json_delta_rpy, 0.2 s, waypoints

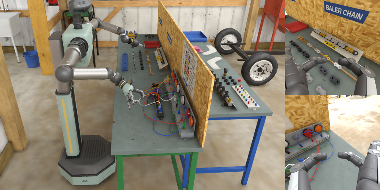R 500 -519 217, 72 -51 -47, -57 -82 2, 25, tips 0 -22 129, 23 99 132, 0 20 130, -23 103 129. L 562 515 228, 73 50 -47, 57 -82 1, 25, tips 0 23 129, 23 -102 129, 0 -20 131, -23 -103 129. Base. Camera 425 -1931 1057, 5 87 -49, 100 -5 0

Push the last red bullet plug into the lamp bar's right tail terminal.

{"right": {"position": {"x": -25.4, "y": -4.1, "z": 5.9}, "rotation": {"roll": 0.1, "pitch": 0.5, "yaw": 0.0}, "thumb": {"thumb_x": 0.0, "thumb_y": -0.6, "thumb_z": 0.0}, "index": {"index_x": 0.0, "index_y": 2.9, "index_z": -2.8}, "middle": {"middle_x": 0.0, "middle_y": 0.1, "middle_z": -0.1}, "ring": {"ring_x": 0.0, "ring_y": 0.4, "ring_z": 0.3}}, "left": {"position": {"x": -0.1, "y": 0.0, "z": -0.1}, "rotation": {"roll": -0.1, "pitch": 0.0, "yaw": 0.0}, "thumb": {"thumb_x": 0.0, "thumb_y": 0.3, "thumb_z": 0.2}, "index": {"index_x": 0.0, "index_y": 0.5, "index_z": 0.2}, "middle": {"middle_x": 0.0, "middle_y": -0.1, "middle_z": -0.1}, "ring": {"ring_x": 0.0, "ring_y": -0.1, "ring_z": -0.4}}, "base": {"forward": 0.0, "left": 0.1, "turn_left": 0.0}}
